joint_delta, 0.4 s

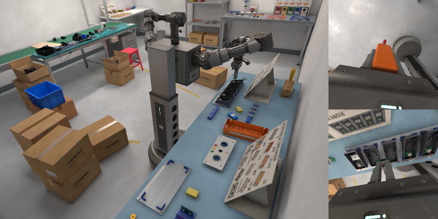R joints 132 58 -129 138 -73 12 67, 368 -371 157, 1 0 -100, -99 -13 -1, 12. L joints 133 43 -128 104 -77 28 118, 501 368 244, 0 0 -100, -45 -89 0, 42. Torso joints 679. Base. Camera -1151 -957 931, 60 56 -57, 65 -76 -6

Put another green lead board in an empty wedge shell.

R411427512453550449527488 L501500500499499501499490 B500500500
